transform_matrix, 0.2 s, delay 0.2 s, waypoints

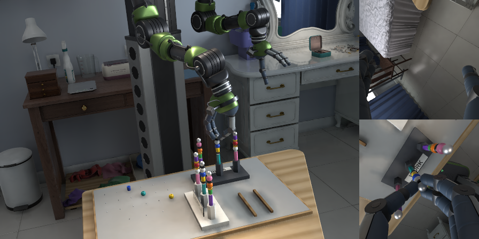R 607 -243 171, -22 -8 -97, -91 -34 23, 1, tips 0 -9 145, 12 11 146, -12 9 147. L 438 224 246, 66 0 -76, -75 6 -65, 126, tips 0 75 145, 12 -74 147, -12 -74 147. Base. Camera 1452 -957 670, -77 52 -37, 59 81 -9
right matrix: 0.349 -0.912 -0.216 0.607 -0.937 -0.340 -0.078 -0.243 -0.002 0.230 -0.973 0.171; gripper: 0.001; thumb: 0.000 -0.009 0.145; index: 0.012 0.011 0.146; middle: -0.012 0.009 0.147
left matrix: -0.044 -0.754 0.655 0.438 -0.998 0.056 -0.004 0.224 -0.034 -0.654 -0.756 0.246; gripper: 0.126; thumb: 0.000 0.075 0.145; index: 0.012 -0.074 0.147; middle: -0.012 -0.074 0.147
base: 0.000 0.000 0.000

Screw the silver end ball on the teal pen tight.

right matrix: 0.155 -0.963 -0.221 0.608 -0.988 -0.152 -0.031 -0.242 -0.004 0.223 -0.975 0.171; gripper: 0.000; thumb: 0.000 -0.004 0.143; index: 0.012 0.006 0.144; middle: -0.012 0.004 0.145
left matrix: -0.045 -0.755 0.655 0.437 -0.999 0.053 -0.007 0.224 -0.029 -0.654 -0.756 0.246
